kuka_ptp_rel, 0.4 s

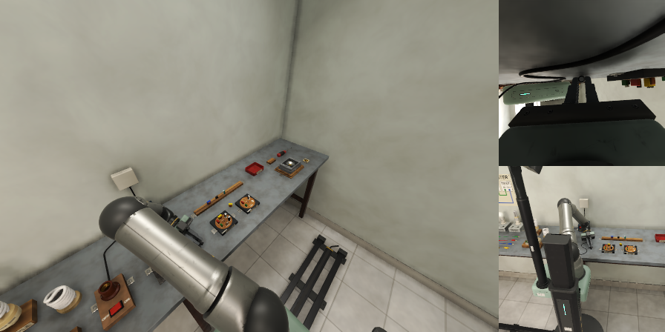R joints -20 63 -26 87 -1 89 -27, 437 -54 818, -80 -33 -50, 38 -93 1, 12. Torso joints 495. Base. Camera -7 86 1523, 55 -59 -58, -73 -68 0

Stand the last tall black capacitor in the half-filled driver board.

PTP_REL {A1 -0.24, A2 -13.36, A3 -3.28, A4 11.18, A5 -1.31, A6 -12.68, A7 0.10}
GRIP(0.0)
